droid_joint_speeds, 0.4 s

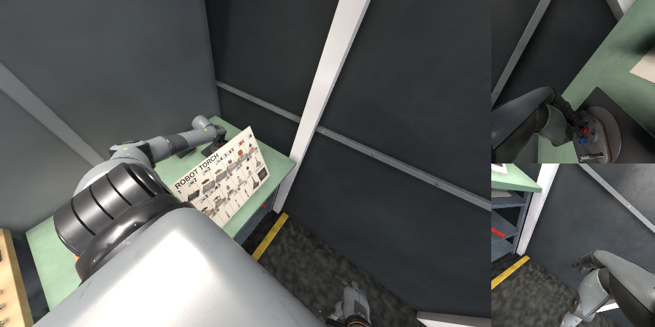R joints -47 17 -28 123 -22 -39 30, 293 -197 834, 1 1 -100, 100 0 1, 96, tips 17 -13 122, 29 106 123, 6 107 125, -18 107 121. L joints 9 62 -26 69 52 -29 0, 542 616 876, -1 26 -97, -100 3 1, 3, tips 16 -35 124, 24 -51 124, 6 -58 126, -13 -41 61. Torso joints 796. Base. Head 40 52. Camera 108 49 1544, 48 40 -78, 64 -77 0

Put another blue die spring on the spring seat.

[0.00, 0.00, 0.00, 0.00, 0.00, 0.00, 0.00, 0.00, 0.000, 0.000, 0.000, 0.000, 0.000, 0.000, 0.000, 0.000, 0.000, 0.000, 0.000, 0.000, 0.00, 0.00, 0.00, 0.00, 0.00, 0.00, 0.00, 0.95, -0.001, 0.002, 0.000, 0.000, -0.004, 0.000, 0.000, -0.002, 0.000, 0.000, 0.000, 0.000, 0.000, 0.000, 0.000, 0.000, 0.00, 0.00]
